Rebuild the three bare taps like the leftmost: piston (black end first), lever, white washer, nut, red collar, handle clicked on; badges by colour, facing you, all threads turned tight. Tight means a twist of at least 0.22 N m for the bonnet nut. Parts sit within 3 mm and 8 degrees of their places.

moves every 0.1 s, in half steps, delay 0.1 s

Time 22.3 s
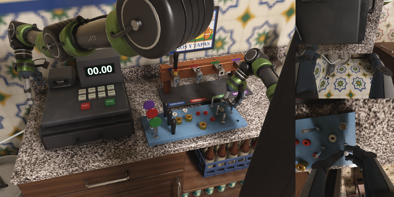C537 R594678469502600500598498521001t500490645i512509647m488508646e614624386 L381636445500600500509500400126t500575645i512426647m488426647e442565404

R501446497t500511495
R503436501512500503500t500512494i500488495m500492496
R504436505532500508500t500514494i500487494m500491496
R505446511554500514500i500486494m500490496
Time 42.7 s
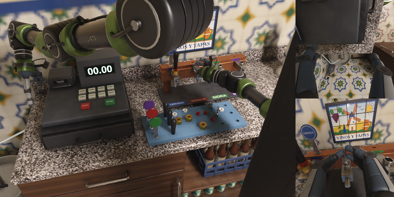C537 R559644508479507598598502521003t500490645i512509647m488510646e613625375 L381636445500600500509500400126t500575645i512426647m488426647e442565404

R501514497
hold
hold
hold
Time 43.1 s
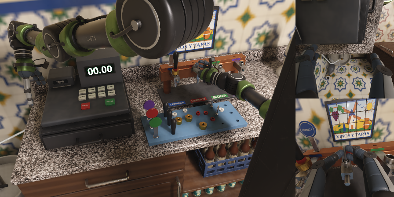C537 R559646508479507598598502521003t500490645i512509647m488510646e613625376 L381636445500600500509500400126t500575645i512426647m488426647e442565404

hold
hold
R504500498t500503499i500497499m500498499
Rt500499500i500499500m500499500
R503498497t500498500i500502500m500502500
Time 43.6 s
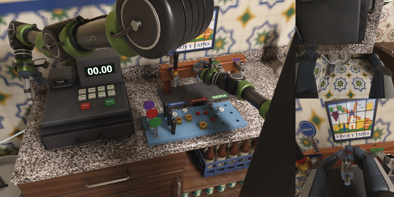C537 R559646508479507598598502521003t500490645i512510647m488510646e613625376 L381636445500600500509500400126t500575645i512426647m488426647e442565404

R503498492t500497500i500503500m500503500
R506498478t500497500i500504500m500504500
R513500460t500495500i500507500m500506500
R526510433i500505500
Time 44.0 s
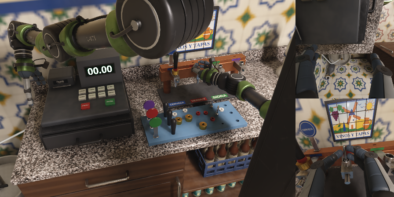C537 R559646507479507598598502521009t500487646i512512647m488512646e613625375 L381636445500600500509500400126t500575645i512426647m488426647e442565404

R538522410t500497500m500503500
R553536389502500499500
R561546377t500499500
R565558371503502497500i500500499
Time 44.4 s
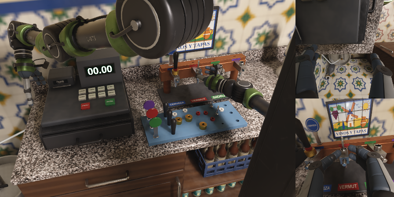C537 R564649494479507598598502521017t500483646i512517647m488517647e617625362 L381636445500600500509500400126t500575645i512426647m488426647e442565404

R564566369
R561576372
R555582379499500498500
R542588395
